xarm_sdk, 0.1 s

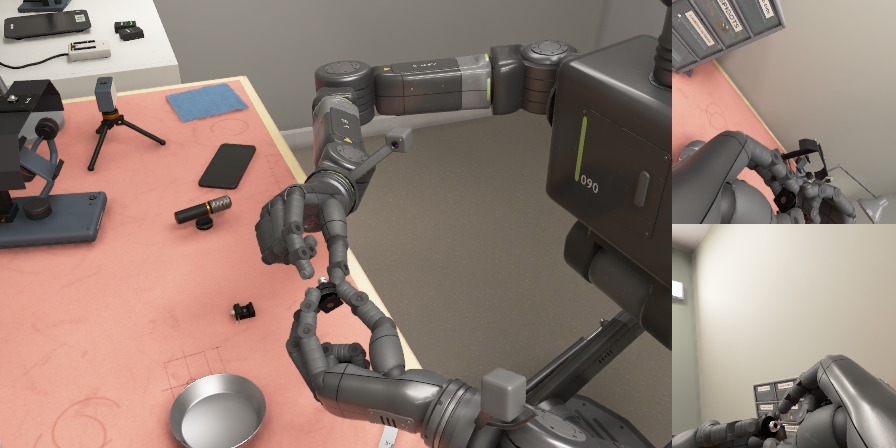R 588 95 221, 23 93 -27, 73 2 68, 14, tips 15 26 124, 15 67 125, 7 43 74, -10 40 66, -22 39 60. L 594 129 215, -11 -97 22, -95 16 26, 14, tips 16 -31 124, 24 -59 126, 7 -61 125, -10 -43 56, -22 -42 51. Camera 771 526 616, -34 -74 -58, -91 42 0
right.set_servo_cartesian([587.8, 95.1, 220.9, 111.8, -42.9, 150.9])
right.set_gripper_position(126)
right.move_thumb(14.9, 26.0, 124.4)
right.move_index(15.3, 67.2, 125.1)
right.move_middle(6.5, 43.3, 74.1)
right.move_ring(-9.8, 40.2, 65.7)
right.move_little(-21.7, 39.1, 59.7)
left.set_servo_cartesian([594.0, 128.9, 215.1, 49.1, -70.0, 32.9])
left.set_gripper_position(123)
left.move_thumb(16.1, -31.1, 123.7)
left.move_index(23.7, -58.6, 125.6)
left.move_middle(6.9, -61.4, 124.7)
left.move_ring(-10.1, -42.6, 56.2)
left.move_little(-21.9, -41.8, 50.7)

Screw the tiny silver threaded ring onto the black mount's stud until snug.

right.set_servo_cartesian([588.8, 93.8, 220.2, 107.8, -46.3, 157.9])
right.move_thumb(15.0, 26.4, 124.5)
right.move_index(14.9, 66.7, 125.1)
right.move_middle(6.5, 43.2, 74.1)
right.move_ring(-9.9, 40.3, 65.2)
right.move_little(-21.6, 39.1, 59.8)
left.set_servo_cartesian([594.6, 128.7, 214.9, 52.5, -68.8, 29.3])
left.set_gripper_position(2)
left.move_thumb(18.5, -55.3, 114.1)
left.move_index(21.8, -48.4, 121.4)
left.move_middle(5.9, -48.5, 118.9)
left.move_ring(-10.6, -42.1, 55.9)
left.move_little(-21.5, -41.8, 50.6)
